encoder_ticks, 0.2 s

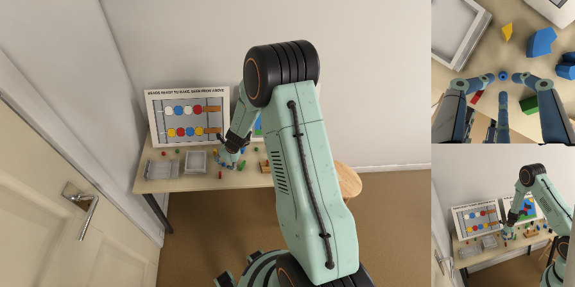R joints 15 37 115 48 10 51, 465 -106 803, 25 3 -97, -36 -92 -12, 35, tips 0 -26 146, 22 13 147, -22 13 146. Torso joints 272. Base. Camera 42 173 1519, 58 -31 -75, -47 -88 0
2215,2465,3361,2597,2160,2626,35,0,-26,146,22,13,147,-22,13,146,272,0,0,2048

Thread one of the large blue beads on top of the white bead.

2211,2495,3344,2687,2147,2538,35,0,-26,146,23,14,147,-21,13,146,272,0,0,2048
